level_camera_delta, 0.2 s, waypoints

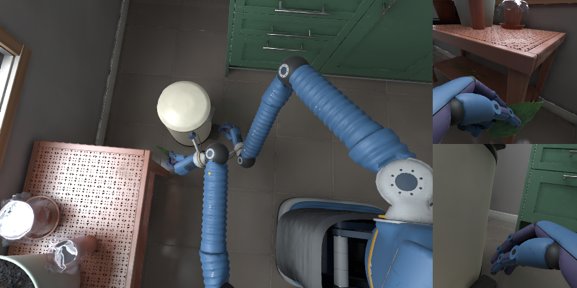R 25 1365 363, -59 70 40, 14 -39 91, 0, tips 15 35 144, 23 45 143, 6 45 142, -10 45 137. L -184 1048 177, -54 71 45, 62 -2 78, 0, tips 19 -36 144, 16 -49 141, 6 -37 65, -10 -36 58. Camera 1501, 0 98 21, 100 0 0

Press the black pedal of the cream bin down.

R475534509500499500500t500503500i499497499m500499499r500500500 L500502500500500500500t498489499i502512494m500500500r500500500
